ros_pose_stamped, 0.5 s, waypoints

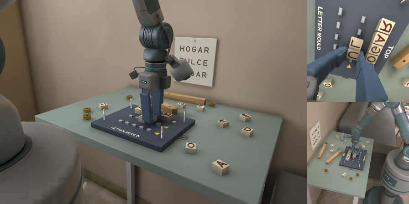R 292 -377 38, 0 -1 -100, 69 -72 1, 28. Base. Camera -348 -220 311, 92 -22 -32, -22 -97 2
pose: {position: {x: 0.2915, y: -0.3766, z: 0.0383}, orientation: {x: 0.928, y: 0.373, z: 0.000, w: 0.003}}
gripper: {position: 0.0283}
base: {forward: 0.0000, left: 0.0000, turn_left: 0.000}

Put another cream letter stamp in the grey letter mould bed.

pose: {position: {x: 0.2912, y: -0.3762, z: 0.0223}, orientation: {x: 0.929, y: 0.369, z: 0.001, w: 0.006}}
gripper: {position: 0.0164}
base: {forward: 0.0000, left: -0.0001, turn_left: 0.000}
